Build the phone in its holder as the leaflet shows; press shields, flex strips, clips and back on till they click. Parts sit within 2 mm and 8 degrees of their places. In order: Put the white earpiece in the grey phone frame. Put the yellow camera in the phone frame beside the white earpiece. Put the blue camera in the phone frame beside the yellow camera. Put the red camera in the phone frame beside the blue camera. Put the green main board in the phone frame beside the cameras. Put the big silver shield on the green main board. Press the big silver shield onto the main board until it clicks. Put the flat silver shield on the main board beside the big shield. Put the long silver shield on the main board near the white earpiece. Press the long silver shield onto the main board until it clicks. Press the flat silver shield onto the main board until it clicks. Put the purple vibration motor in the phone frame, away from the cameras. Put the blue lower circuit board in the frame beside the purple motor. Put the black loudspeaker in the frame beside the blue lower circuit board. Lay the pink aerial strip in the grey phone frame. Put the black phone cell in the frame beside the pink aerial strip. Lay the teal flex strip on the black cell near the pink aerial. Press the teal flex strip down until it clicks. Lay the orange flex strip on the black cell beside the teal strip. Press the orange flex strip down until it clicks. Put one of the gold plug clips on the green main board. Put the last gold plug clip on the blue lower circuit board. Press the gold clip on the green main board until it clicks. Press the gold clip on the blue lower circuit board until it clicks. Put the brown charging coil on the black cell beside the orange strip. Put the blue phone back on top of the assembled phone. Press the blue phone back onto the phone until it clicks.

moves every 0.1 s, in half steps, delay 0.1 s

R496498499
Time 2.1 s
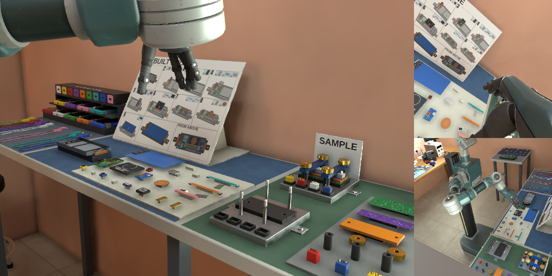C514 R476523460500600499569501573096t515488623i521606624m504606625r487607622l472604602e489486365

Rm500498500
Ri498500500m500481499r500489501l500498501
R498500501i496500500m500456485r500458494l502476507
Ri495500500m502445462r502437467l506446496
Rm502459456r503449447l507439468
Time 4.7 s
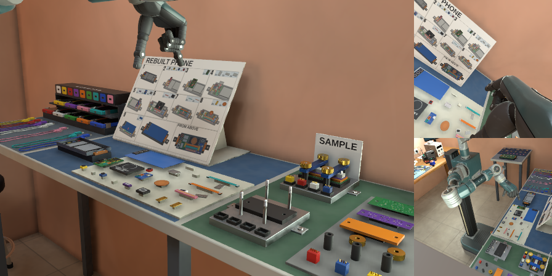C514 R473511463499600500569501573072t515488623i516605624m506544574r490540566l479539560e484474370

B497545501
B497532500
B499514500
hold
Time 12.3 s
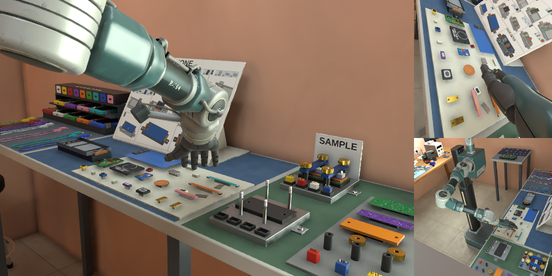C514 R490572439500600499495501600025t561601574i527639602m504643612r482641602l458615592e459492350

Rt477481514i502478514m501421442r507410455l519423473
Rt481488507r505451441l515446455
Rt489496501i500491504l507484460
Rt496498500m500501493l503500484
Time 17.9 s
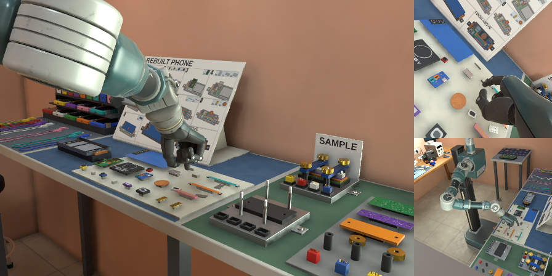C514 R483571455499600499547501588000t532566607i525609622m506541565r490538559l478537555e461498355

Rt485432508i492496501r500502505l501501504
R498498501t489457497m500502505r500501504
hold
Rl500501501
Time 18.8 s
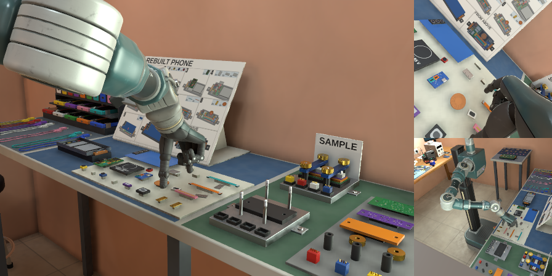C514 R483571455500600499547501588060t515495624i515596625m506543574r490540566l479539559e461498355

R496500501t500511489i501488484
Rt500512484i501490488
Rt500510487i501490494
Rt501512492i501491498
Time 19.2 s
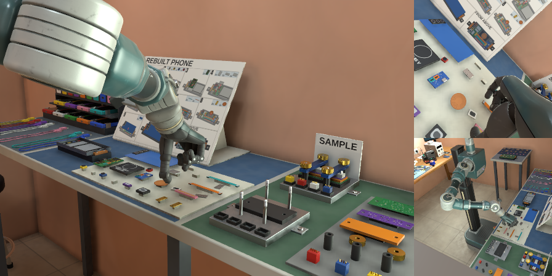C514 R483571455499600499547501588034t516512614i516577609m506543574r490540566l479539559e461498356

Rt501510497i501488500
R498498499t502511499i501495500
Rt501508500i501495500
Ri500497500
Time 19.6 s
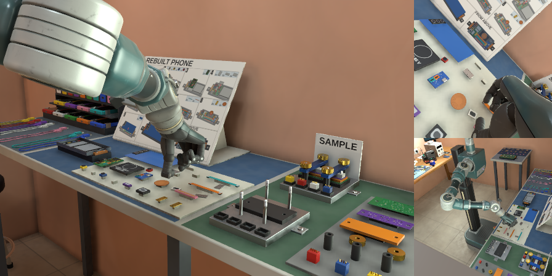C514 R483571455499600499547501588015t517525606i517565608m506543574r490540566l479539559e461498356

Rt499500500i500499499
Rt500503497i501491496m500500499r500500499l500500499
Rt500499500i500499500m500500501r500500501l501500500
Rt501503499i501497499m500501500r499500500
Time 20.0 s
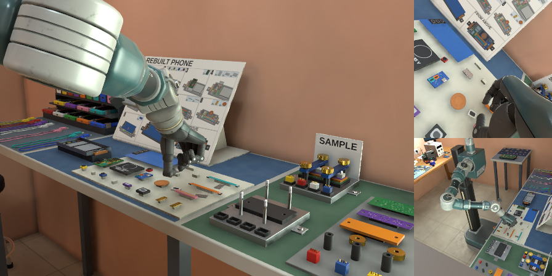C514 R483571455499600499547501588009t517529606i518562607m506543574r490540566l478539559e461498356

Rt502512496i502491496m500500498r500500498l500500499
R496500499t500501501i499502501m499500500r500500501l500500501
R496502499m500500501r500500501l500500501
R498504501
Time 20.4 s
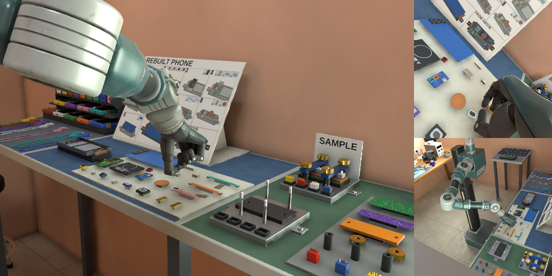C514 R483571455499600499547501588000t518537604i520555604m506544573r490540565l479539559e461498355

R498504501
Ri500501500
R498502499
R498502499
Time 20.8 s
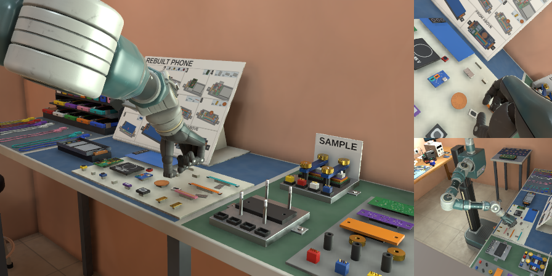C514 R483572455499600499547501588007t517531607i518562608m506544574r490540566l479539560e461499356

R496504499
R496504501
hold
R498502499
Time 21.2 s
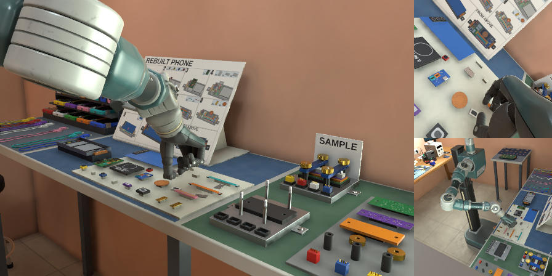C514 R483573455500600499547501588007t517531607i518563608m506544574r490540566l479539560e461499356

R498504499
hold
R496502499
R498502499
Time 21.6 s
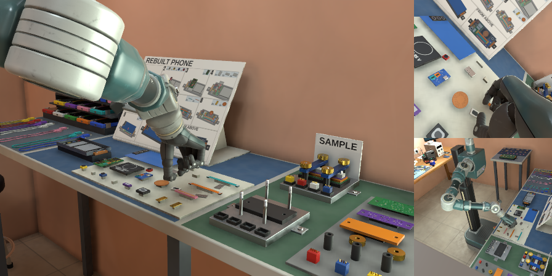C514 R483573455499600499547501588007t517531607i518563608m506544574r490540566l479539560e461499356

R498504499
hold
R496502501
R496502501
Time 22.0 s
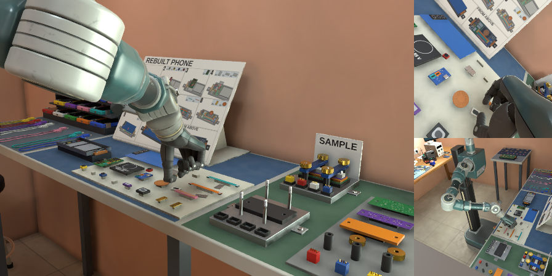C514 R483574455499600499547501588007t517531607i518563608m506544574r490540566l479539560e461500356

hold
R498502499
hold
hold
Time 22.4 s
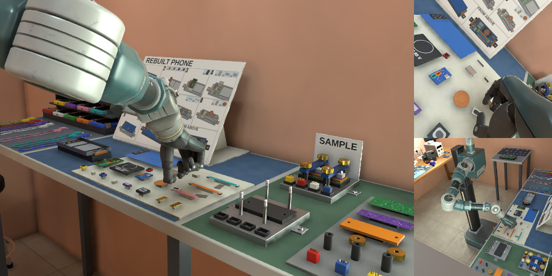C514 R483575455499600499547501588007t517531607i518563608m506544574r490540566l479539560e461500356

hold
hold
hold
R498496499
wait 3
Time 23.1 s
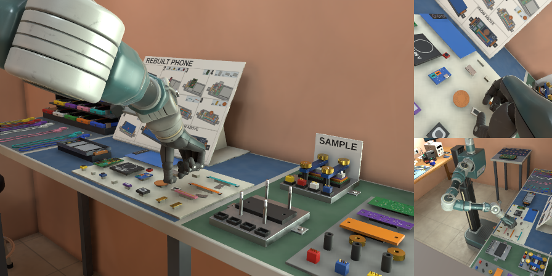C514 R483575455499600499547501588007t517531607i518563608m506544574r490540566l479539560e461500356

R494508500500498500500
R492518500
R494522500500498500500
R496518499
R496514499
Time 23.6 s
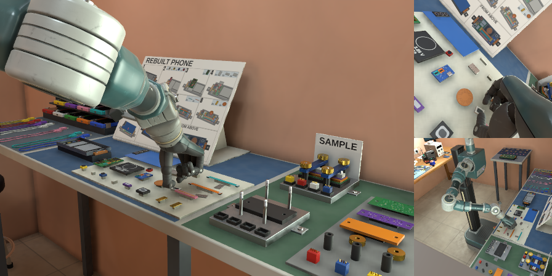C514 R483578455499600499546501589007t517531607i518563608m506544574r490540566l479539560e461501357

R496508501
hold
hold
hold
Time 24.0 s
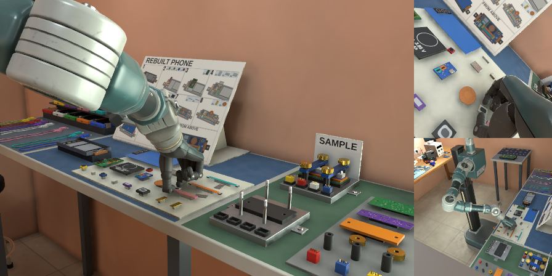C514 R482580455499600499546501589007t517531607i518563608m506544574r490540566l479539560e461502357

Rt500505500i500495500
hold
hold
Ri501495500
R498500499t500499499i500498499m500500499r500500499l500500499
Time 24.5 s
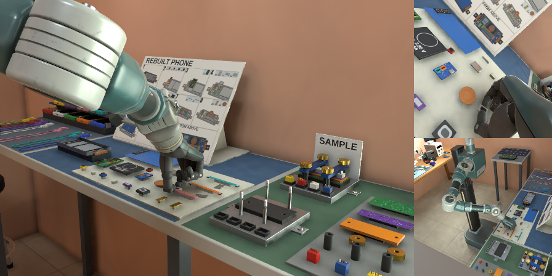C514 R482580455499600499546501589002t517535607i518559608m506544574r490540566l479539560e461502357

Rt501501498i501496498m500500497r500500497l501500497
R498498499
R496492499t501504498i501496498m500500497r500500497l501500497
R496484499t500505498m500500497r500500497l501500497
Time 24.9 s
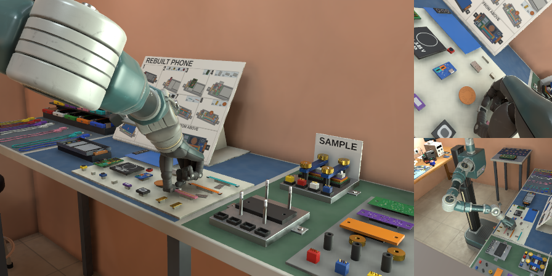C514 R483580455499600499546501589002t518534606i519558608m506544572r490540564l479539557e461502357

R498478499m500500497
R498476501m500500497r500500497l500500498
R498476501m500500497r500501497l500501498
R498480499
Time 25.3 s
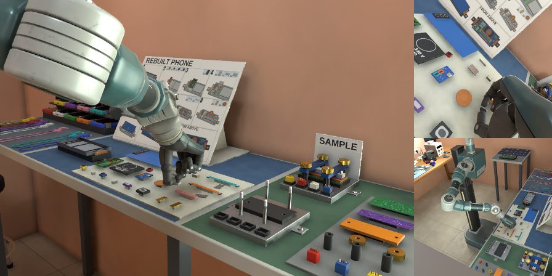C514 R482576455499600499546501589002t518534607i519558608m506544568r490540560l479539554e461500356

Rm500500497
Rr500501499l500501499
hold
hold
R473484519502490499500r500501499
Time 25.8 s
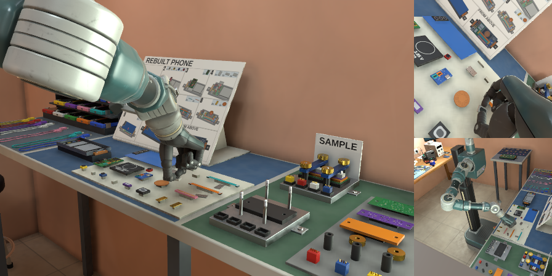C514 R483574455499600499546501589002t518534607i519558608m506544565r490541558l479541553e461499356

R448470541505478497500
R425470561505470497500
R411478576506464500500
R402482583508460500500
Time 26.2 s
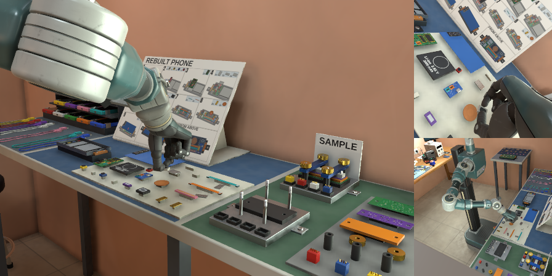C514 R474570462500600502533498594002t518534607i519558608m506544565r490542558l479541552e462501359

R402484583508460500500
R403486582508460500500
R403490582510460501500
R403492582510460503500
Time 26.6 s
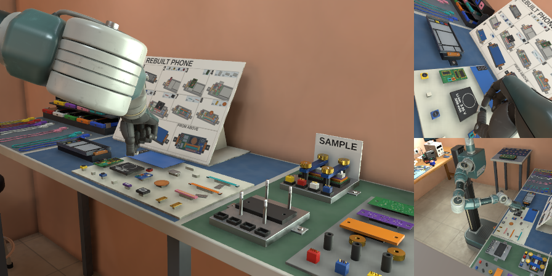C514 R454566481499600507504493600002t518534607i519558608m506544565r490542557l479541552e465507373

R403494582508462502500e504518591
R403496582508462502500
R402498583509460505500
R403500582509460505500
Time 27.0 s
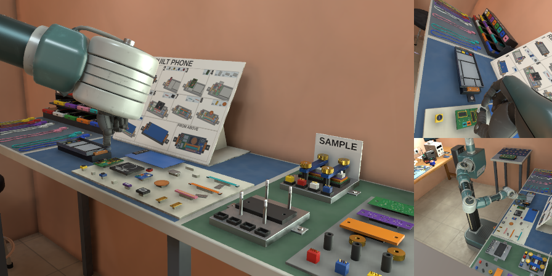C514 R433565499494599512476487596002t518534607i519558608m506544565r490542557l479541552e466512392

R403500582507460504500
R403504582507460506500
R405508580507462506500
R411510574507466506500
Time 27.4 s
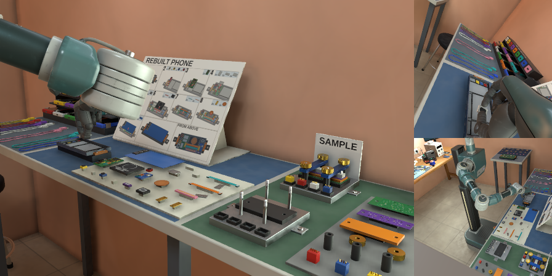C514 R413566517486598514449481584002t518534607i519558608m506544565r490542557l479541552e461517415

R420514566505468504500e447522586
R439520551505474504500e451520567
R459524534503482503500
R479518515
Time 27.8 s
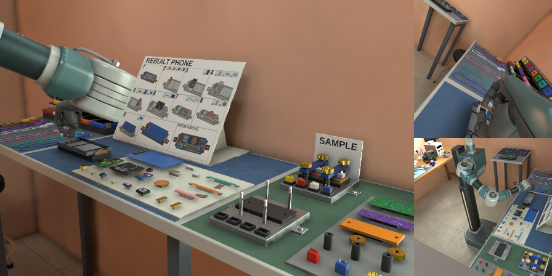C514 R396569531479597513432476569002t518534607i519558608m506544565r490542557l479541552e450521433

R493506504502498501500
hold
hold
hold
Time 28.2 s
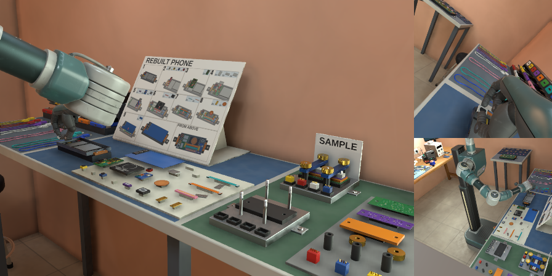C514 R394571533477596514429474566002t518534607i519558608m506544565r490542557l479541552e447523436

hold
R498502499
hold
hold
R498500499
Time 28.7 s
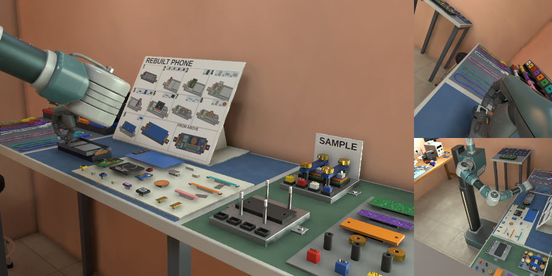C514 R394572533477596514429474566002t518534607i519558608m506544565r490542557l479541552e447524435

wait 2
R499508502498500499500
R500516506
R498516506
R498512501
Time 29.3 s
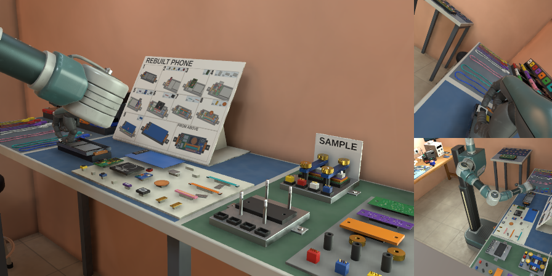C514 R394574534477597513429475566002t518534607i519558608m506544565r490542557l479541552e446524436

R496508499
R498506499
hold
hold
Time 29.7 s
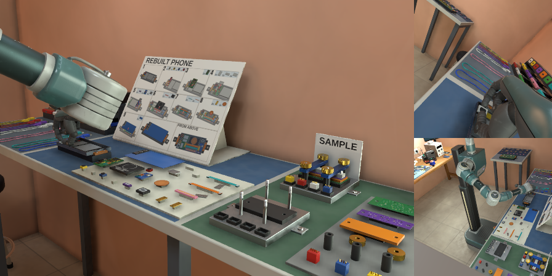C514 R394576534477597513429475566002t518534607i519558608m506544565r490542557l479541552e445525436

hold
Rt501502499i500498499
Rt500499500i500499500
Ri500501500
Rt500498500i500502500
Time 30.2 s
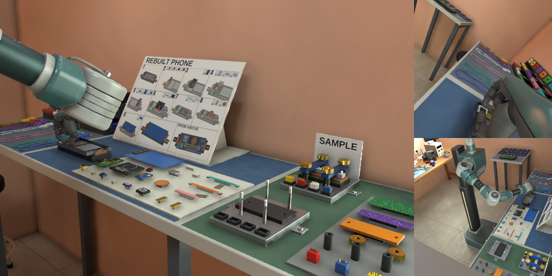C514 R394576534477597513429475566002t518534607i519558608m506544565r490542557l479541552e445525436

Ri500503500
Ri500503500m500500501r500500501l500500501
R496498499
R496494499
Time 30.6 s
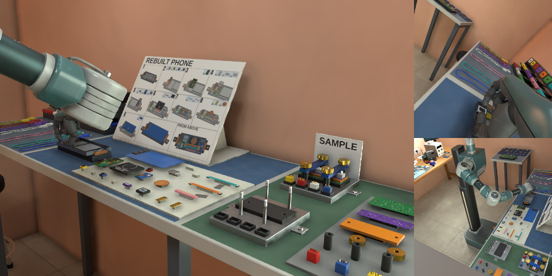C514 R394576534478597513429475566005t518532606i519560608m506544565r490542558l478541552e445525436

R498486499m500500502r500499502l500499501
R500478500m500499505r500499504l500500502
R506474500m500500506r500499505l500500502
R515476498m500500506r500499505l500500502
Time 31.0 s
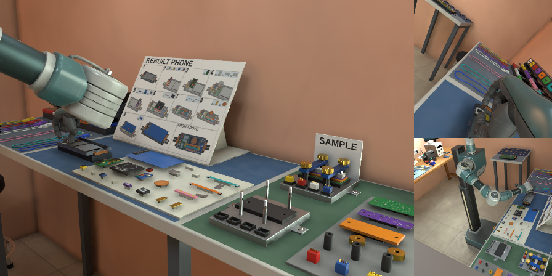C514 R394573534478597513429475566006t518532606i519561608m506544567r490541560l478540554e446524436

R515484498i499500500
R507492498l500500502
Rm500500501r500500501
Rl500500502
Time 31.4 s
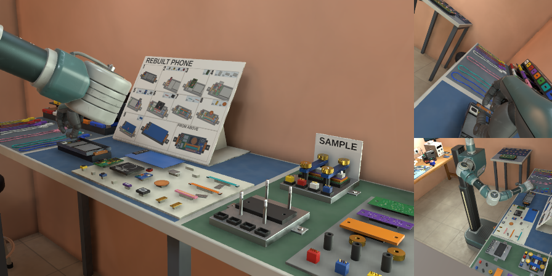C514 R397570534477597513430475566006t518532606i518561608m506544573r490540565l478540556e448523435

Rl501499503
R505498485499500498500i500501500
R520492460496500493500l501499501
R540492429493500489500e548474445
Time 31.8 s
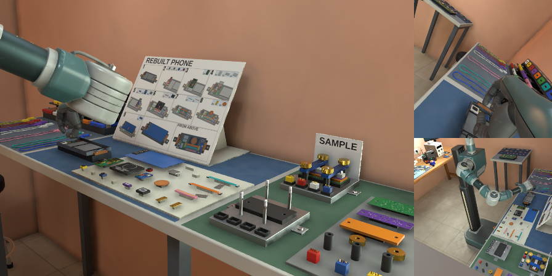C514 R398569532479597512429476566006t518532606i518562608m506543574r490540566l479540560e448523434

R555496401491500487500e556470423
R563502385490500484500e555472406
R565506382490498484500e546474401
R561510387490498484500e537474405
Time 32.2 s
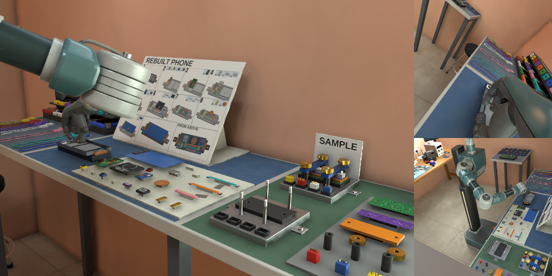C514 R411569510489599506427487568006t518532606i518562608m506543574r491540566l479539559e459517419

R556510398490500484500
R546514416491500487500
R533518439492500491500
R517516463495498494500
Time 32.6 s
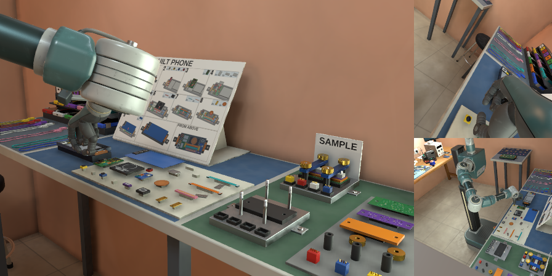C514 R423572489498600501427498568006t518532606i518562608m506543574r491540566l479539559e465512399

hold
R499502498
hold
hold
R492508500500502500500
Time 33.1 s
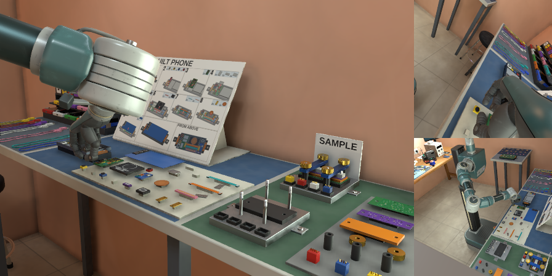C514 R424573486500600499426500567006t518532606i518562608m506543574r491540566l479539559e466512395

R487516500
R489520501
R496518501
R498514499
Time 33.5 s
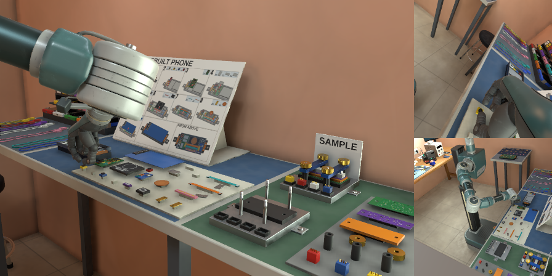C514 R423576486500600499427500568006t518532606i518562608m506543574r491540566l479539559e465513396

R498508499
hold
hold
hold
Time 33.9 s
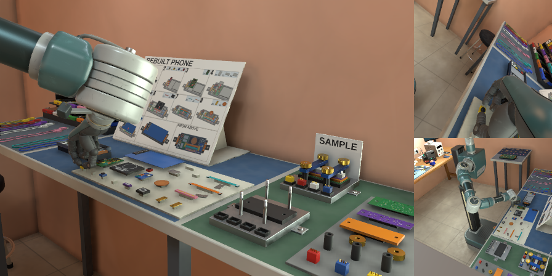C514 R423578486500600499427500568006t518532606i518562608m506543574r491540566l479539559e465514396

R498500499t500505500i501495500
hold
Ri501495500
Rt500498500i500499500
Rt500500498i500497498m500500499r500500499l500500499
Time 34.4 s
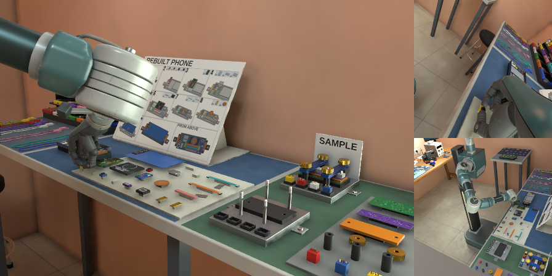C514 R423578486500600499427500568001t518535607i519559609m506543574r491540566l479539559e465514396

Rt500502497i500496497m500500497r500500497l500500497
R496498499i500497498
R496492501t500504499i500496499m500500497r500500497
R498484501m500500497r500500497l501501498
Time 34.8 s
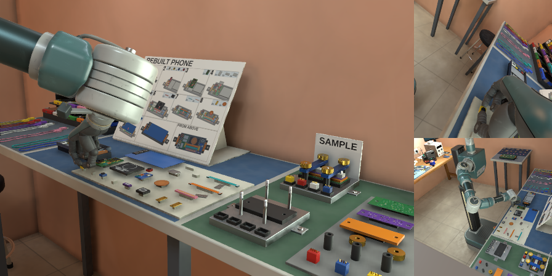C514 R423578486500600499427500568002t518534606i518558608m507544571r491540563l479539557e465514396

R498480499m500500497l501501498
R498476499i501496498m500500497r499500497l500500498
R498476501m500500497l500500498
R498480501
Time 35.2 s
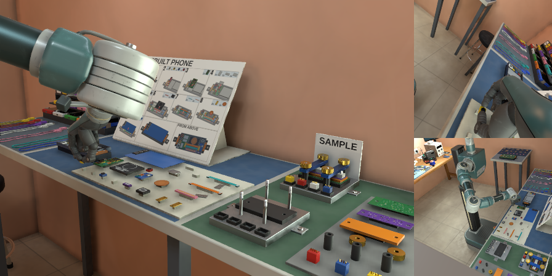C514 R423574486500600499427500568002t517534607i518558608m507544567r490540560l479540554e465513396

Rm500501498r500501499l500501498
hold
hold
R485484523501500502500r500501499e500496521
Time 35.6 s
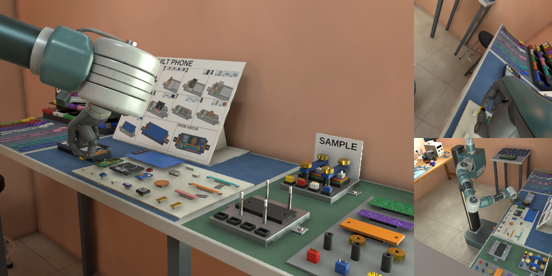C514 R423572486500600499427500568002t517534607i519557608m507545565r490541558l478541552e466512396

R473472548504500507500e498496543
R461472576505500510500
R452482592507500511500
R445490599509500511500
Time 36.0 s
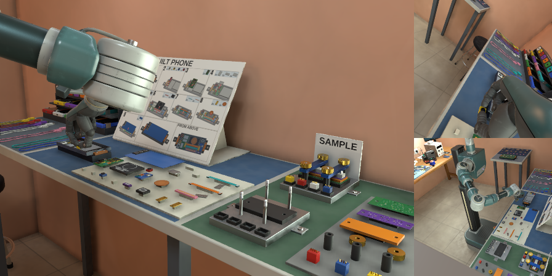C514 R417567498494600502427494568002t517534607i519557608m507545565r490541558l478541552e465512404

R447494599509500511500
R447500599508500509500e460520586
R447504599508500509500e454518584
R452508592509500511500e450522575
